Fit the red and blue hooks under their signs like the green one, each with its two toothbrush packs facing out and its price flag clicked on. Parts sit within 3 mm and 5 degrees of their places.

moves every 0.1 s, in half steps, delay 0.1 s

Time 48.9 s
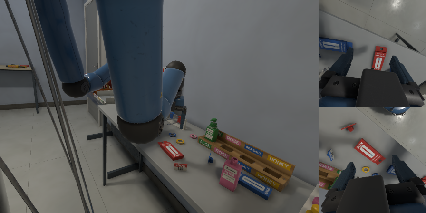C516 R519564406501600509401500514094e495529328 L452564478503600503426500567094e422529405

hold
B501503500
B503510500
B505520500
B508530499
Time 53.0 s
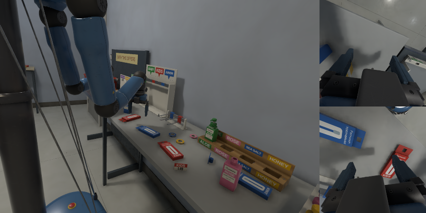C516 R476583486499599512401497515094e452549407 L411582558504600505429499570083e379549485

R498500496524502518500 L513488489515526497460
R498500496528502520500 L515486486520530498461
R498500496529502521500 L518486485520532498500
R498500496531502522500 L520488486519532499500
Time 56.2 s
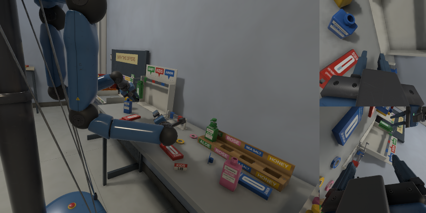C516 R513573445492518598436424508094e439552384 L471567519546565561582443499030e371552463

R535498488474510476500 L560500468520528514500
R534498489475508474500 L563500467520528514500
R534498492474508473500 L566502466520528514500
R532498493474508473500 L567504464518528513500
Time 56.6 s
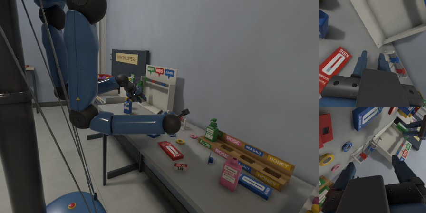C516 R521573442504537593423442527094e439552384 L486567511552561560585454473030e378551464

R532498493476506473500 L568504465518528513500
R531498495476506473500 L571504465520528514500
R530498496476506473500 L574506464520528514500
R530498496476506473500 L579508462520528514500
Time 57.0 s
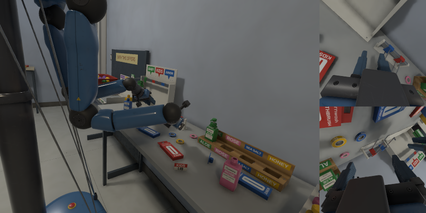C516 R528572441517552584415465539094e439552384 L502569503558558557580469449030e389550464

R530496496476504473500 L580510461520528514500
R529496498476504473500 L583512460520528514500
R529496498476504473500 L587514460520528514500
R528496500476504473500 L586514462521528512500
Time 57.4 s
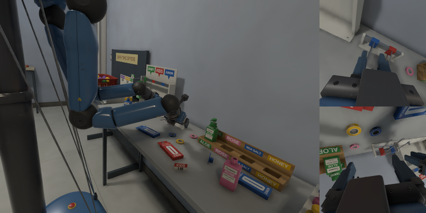C516 R535572440532561572412492546094e439552383 L520571495564555553570487429030e403546463

R528494500477504471500 L581514463519526511500
R526494499476504470500 L563510471512518507500
R526494499475504472500 L540506482507512504500
R525492501476502473500 L518504492503506502500
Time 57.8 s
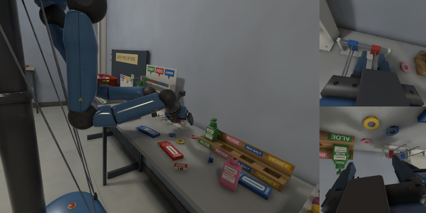C516 R541571440548565559414520547094e439552383 L535574488568554550559500419030e415540462

R526492503477502471500
R526494503477502471500
R524494502477502471500
R524492502478502474500
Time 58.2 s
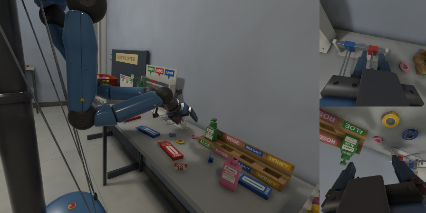C516 R547569441563562547422547542094e439552382 L535574488569554549558500419030e415540462

R521494503479502476500
R517494503485500482500
R511496501491500488500
hold
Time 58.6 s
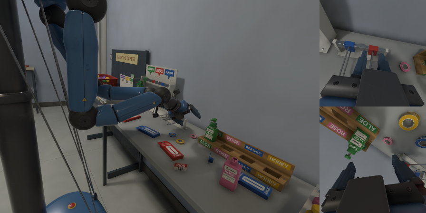C516 R551568442572558539430562536094e440552382 L535574488569554549558500419030e415540462

R500500500498500499500
hold
hold
L504506500
L508514502
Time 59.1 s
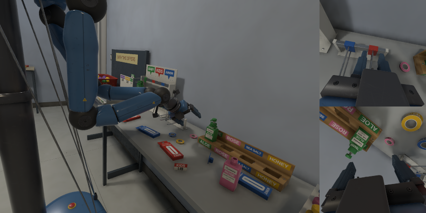C516 R551568442572558539431563536094e440552382 L535574488568554549558500419030e416540462

L513526505500502500500
L517534507
L516534509
L513532510
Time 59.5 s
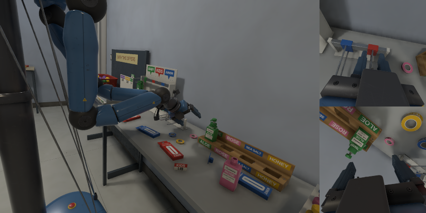C516 R551568442572558539431563536094e440552382 L538581489569554549558500418030e419537462

L509522508
L505512503
L503502502
hold
